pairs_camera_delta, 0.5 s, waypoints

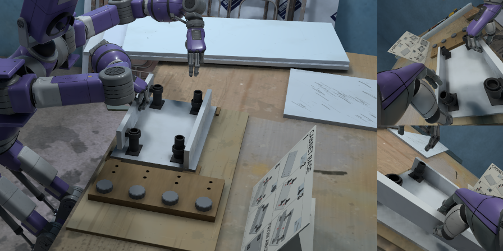R -178 -68 2015, -2 83 55, 98 12 -15, 12, tips 14 33 125, 23 60 125, 6 59 126, -10 43 56. L 11 -208 2108, -4 84 54, -14 -54 83, 68, tips 15 -5 124, 24 -88 125, 7 -88 125, -10 -40 66. Base. Camera 1941, 5 -84 -55

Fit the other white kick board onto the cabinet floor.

R: position x=-1 y=+25 z=+16 grip=-12 thumb thumb_x=+1 thumb_y=+21 thumb_z=-7 index index_x=-2 index_y=-10 index_z=-4 middle middle_x=-1 middle_y=-11 middle_z=-5 ring ring_x=+0 ring_y=+0 ring_z=+0 | L: position x=+0 y=+0 z=+0 grip=-1 thumb thumb_x=+0 thumb_y=+0 thumb_z=+0 index index_x=+0 index_y=+0 index_z=+0 middle middle_x=+0 middle_y=+0 middle_z=+0 ring ring_x=+0 ring_y=+0 ring_z=+0 | base forward=+0 left=+0 turn_left=+0.0
